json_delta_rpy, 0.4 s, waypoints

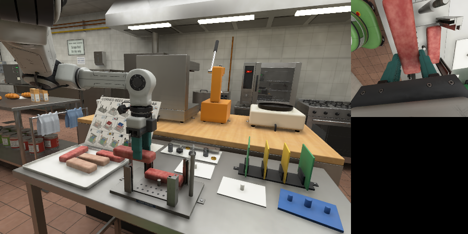R 607 -26 157, 0 0 -100, 100 6 0, 42. Base. Camera 159 -352 400, 88 41 -22, 43 -90 3

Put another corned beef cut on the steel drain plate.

{"arm": {"position": {"x": 17.1, "y": -63.3, "z": -11.3}, "rotation": {"roll": -0.1, "pitch": -0.2, "yaw": -1.2}, "grip": 0.34}}
